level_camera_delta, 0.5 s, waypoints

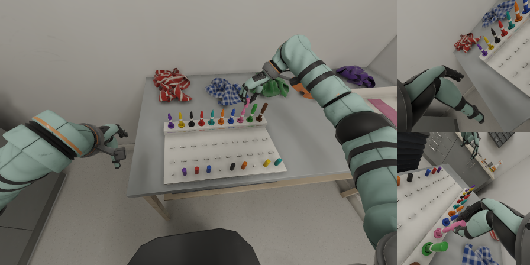R 197 383 460, 0 100 0, -100 0 -9, 8, tips 13 26 105, 20 47 105, 6 47 106. L -210 362 223, 0 100 0, 13 0 -99, 81, tips 13 10 103, 18 -89 104, 3 -90 105. Base. Camera 539, 1 79 62, 100 -2 0

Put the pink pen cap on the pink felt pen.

R498524502500500500502t500499500i500501500m500501500 L500500500500500500500 B501500500
